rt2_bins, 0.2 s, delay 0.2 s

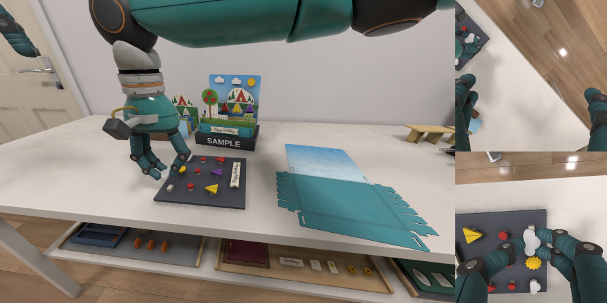R 469 35 62, 0 -1 -100, 37 93 -1, 11, tips 0 -15 146, 12 14 147, -12 12 147. L 437 221 271, 0 0 -100, -42 91 0, 126, tips 0 75 145, 12 -74 147, -12 -74 147. Base. Head -15 30. Camera 195 -23 249, 84 -22 -50, -26 -97 0

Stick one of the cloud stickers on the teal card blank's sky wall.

0 128 128 128 128 128 128 255 128 129 128 128 128 128 128 128 128 128 128 128 128 128 128 0 128 128 128 128 128 128 128 128 128 128 128 128 128 128
